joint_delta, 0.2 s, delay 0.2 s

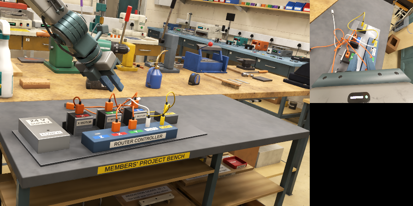R joints -34 7 -47 126 78 19 70, 569 -42 156, 70 10 -70, 39 -88 27, 24. Torso joints 470. Base. Camera 110 -858 398, 58 77 -28, 82 -56 15

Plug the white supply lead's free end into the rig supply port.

R482558539394379541323500 B500500500
